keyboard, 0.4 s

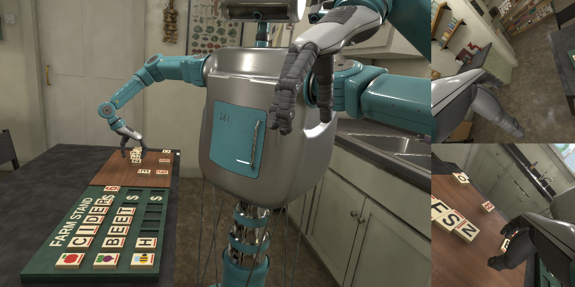R -329 404 1152, 0 100 0, 98 0 18, 60, tips 16 9 125, 21 84 125, 4 85 126. L 118 51 344, 0 100 0, 73 0 68, 96, tips 15 12 123, 21 -106 124, 4 -106 125. Base. Camera 1234, 2 27 96, 100 -9 0

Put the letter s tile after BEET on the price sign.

R> a17 f21 w94 q1
